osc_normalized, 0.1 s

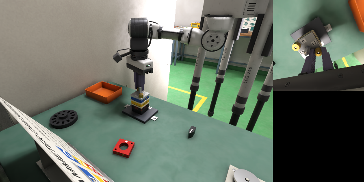R 671 20 109, 0 -1 -100, 11 -99 0, 17. Base. Camera 945 510 390, -41 -78 -47, -88 48 -1

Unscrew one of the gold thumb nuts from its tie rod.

[0.000, -0.001, 0.000, 0.016, 0.000, 0.296, 0.99, 0.000, 0.000, 0.000]
